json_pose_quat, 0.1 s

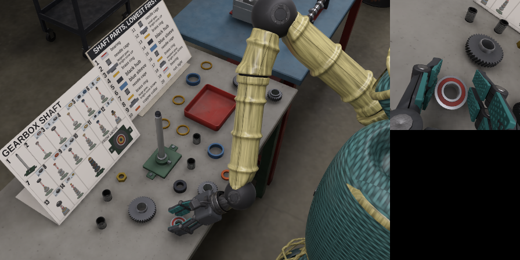R 484 302 43, 58 50 -65, 65 -76 1, 50. Base. Camera 48 746 1223, 41 -49 -77, -77 -64 0
{"arm": {"position": [0.484, 0.302, 0.043], "rotation": [0.144, -0.850, -0.318, -0.394], "gripper": 0.050}, "base": [0.000, 0.000, 0.000]}

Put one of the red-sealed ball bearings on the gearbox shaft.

{"arm": {"position": [0.490, 0.296, 0.077], "gripper": 0.036}}
